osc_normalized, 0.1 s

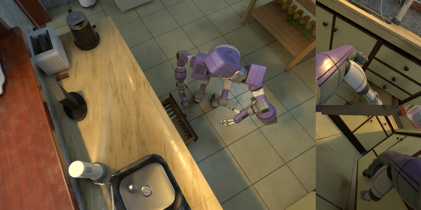R 280 -231 73, 55 7 -83, 63 62 47, 47, tips 15 16 124, 21 77 125, 4 78 126, -13 78 122. L 503 42 645, -17 -81 -56, -98 16 7, 96, tips 15 12 123, 21 -106 124, 4 -106 125, -13 -107 122. Camera 1020 -226 1794, -36 -14 -92, -30 95 -3

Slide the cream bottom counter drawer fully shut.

[0.026, -0.020, 0.001, 0.000, 0.000, 0.000, 0.03, 0.000, 0.000, 0.000, 0.000, 0.000, 0.000, 0.000, 0.000, 0.000, 0.000, 0.000, 0.000, 0.000, 0.000, 0.000, 0.000, 0.000, 0.000, -1.00, 0.000, 0.000, 0.000, 0.000, 0.000, 0.000, 0.000, 0.000, 0.000, 0.000, 0.000, 0.000]
